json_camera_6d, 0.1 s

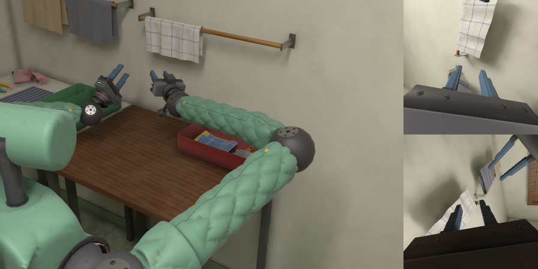R -156 -219 1686, -40 -58 71, -88 3 -47, 40. L -297 -236 1741, 49 -78 39, 27 56 78, 40. Camera 903, 2 -88 -48
{"right": {"position": [-0.156, -0.219, 1.686], "rotation": [-0.247, 0.817, 0.521, -0.884, 0.030, -0.467], "gripper": 0.040}, "left": {"position": [-0.297, -0.236, 1.741], "rotation": [0.829, 0.278, -0.486, 0.270, 0.561, 0.782], "gripper": 0.040}}

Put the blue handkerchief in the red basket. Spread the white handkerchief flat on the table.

{"right": {"position": [-0.147, -0.228, 1.687], "rotation": [-0.365, 0.754, 0.546, -0.871, -0.070, -0.486], "gripper": 0.040}, "left": {"position": [-0.294, -0.240, 1.744], "rotation": [0.829, 0.284, -0.482, 0.273, 0.547, 0.791], "gripper": 0.040}}
